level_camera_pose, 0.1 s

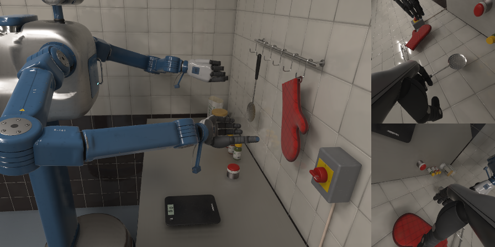R 226 449 868, 99 4 13, -14 40 91, 136, tips 21 -16 175, 30 149 177, 5 149 178, -18 150 172, -40 147 146. L 205 353 1381, 88 13 46, -47 1 89, 23, tips 24 -35 154, 24 -98 156, 9 -62 106, -14 -58 93, -30 -56 84. Camera 804, 1 42 91, 100 -2 0
R557612467599504513486540591136t500500500i500500500m500500500r500500500l500500500 L551588595588513546453501589023t500500500i500500500m500500500r500500500l500500500

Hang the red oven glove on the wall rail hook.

R556612467599504513486540591136i500500501 L552588595i500501500m500500499r500500499
